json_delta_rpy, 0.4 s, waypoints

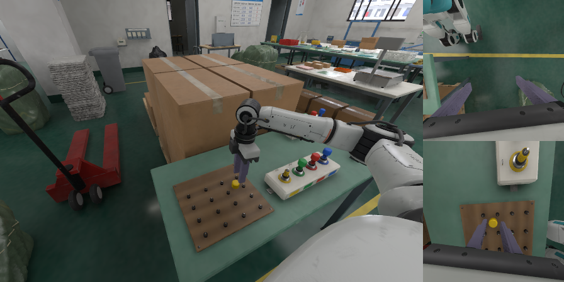R 426 -378 62, 0 0 -100, -93 36 0, 38. L 418 342 280, 0 0 -100, 0 100 0, 128. Base. Camera 142 -50 527, 66 -46 -59, -58 -82 0

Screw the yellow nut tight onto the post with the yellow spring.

{"right": {"position": {"x": 4.1, "y": 9.3, "z": -10.0}, "rotation": {"roll": 0.0, "pitch": 0.0, "yaw": 5.5}}, "left": {"position": {"x": -0.4, "y": 0.0, "z": 0.1}}}
